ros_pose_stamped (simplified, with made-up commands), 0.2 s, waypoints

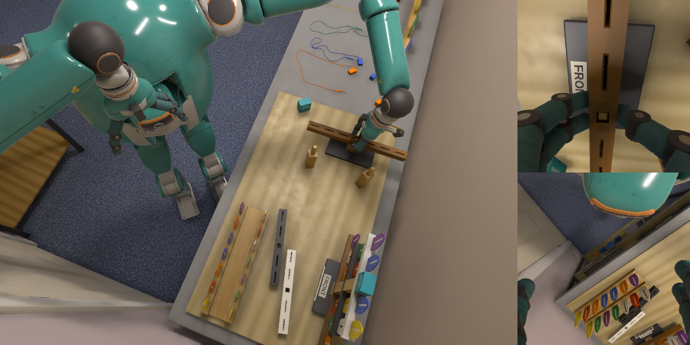R 263 -16 380, 0 0 -100, -19 98 0, 126, tips 0 -75 146, 12 74 147, -12 74 147. L 353 513 78, -15 -9 -99, 70 -71 -4, 18, tips 0 17 145, 12 -18 147, -12 -17 147. Base. Camera 664 57 985, -34 15 -93, 41 91 -1
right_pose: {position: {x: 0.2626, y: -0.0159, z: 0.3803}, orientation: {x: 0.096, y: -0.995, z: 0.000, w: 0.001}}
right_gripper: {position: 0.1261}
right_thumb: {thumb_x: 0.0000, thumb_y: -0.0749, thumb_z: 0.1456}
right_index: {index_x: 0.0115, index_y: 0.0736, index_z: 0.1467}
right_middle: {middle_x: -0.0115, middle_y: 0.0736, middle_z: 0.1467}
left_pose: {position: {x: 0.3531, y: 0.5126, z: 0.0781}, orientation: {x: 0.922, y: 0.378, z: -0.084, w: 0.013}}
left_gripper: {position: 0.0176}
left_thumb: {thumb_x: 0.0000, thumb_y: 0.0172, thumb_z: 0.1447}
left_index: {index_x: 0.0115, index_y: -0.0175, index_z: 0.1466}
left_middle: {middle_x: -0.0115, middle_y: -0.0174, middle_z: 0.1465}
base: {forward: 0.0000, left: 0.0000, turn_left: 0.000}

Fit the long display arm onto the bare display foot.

right_pose: {position: {x: 0.2629, y: -0.0155, z: 0.3804}, orientation: {x: 0.096, y: -0.995, z: 0.000, w: 0.001}}
left_pose: {position: {x: 0.3535, y: 0.5135, z: 0.0695}, orientation: {x: 0.922, y: 0.378, z: -0.084, w: 0.013}}
left_gripper: {position: 0.0029}
left_thumb: {thumb_x: 0.0000, thumb_y: -0.0125, thumb_z: 0.1289}
left_index: {index_x: 0.0115, index_y: 0.0078, index_z: 0.1348}
left_middle: {middle_x: -0.0115, middle_y: 0.0085, middle_z: 0.1346}
base: {forward: -0.0001, left: -0.0001, turn_left: 0.000}
